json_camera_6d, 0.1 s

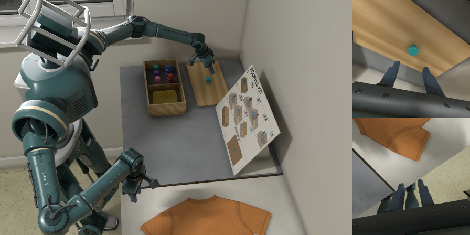R -146 280 1468, -1 69 73, -29 69 -66, 30. L 168 -249 2075, 31 53 79, -45 -65 61, 52. Base. Camera 1421, 1 -69 -72
{"right": {"position": [-0.146, 0.280, 1.468], "rotation": [0.956, 0.220, -0.192, -0.292, 0.692, -0.660], "gripper": 0.030}, "left": {"position": [0.168, -0.249, 2.075], "rotation": [-0.836, 0.547, -0.037, -0.452, -0.650, 0.611], "gripper": 0.052}, "base": [0.000, 0.000, 0.000]}

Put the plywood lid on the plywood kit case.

{"right": {"position": [-0.146, 0.280, 1.468], "rotation": [0.956, 0.221, -0.192, -0.292, 0.692, -0.660], "gripper": 0.030}, "left": {"position": [0.168, -0.247, 2.078], "rotation": [-0.836, 0.548, -0.036, -0.452, -0.650, 0.610], "gripper": 0.052}, "base": [0.000, 0.000, 0.000]}
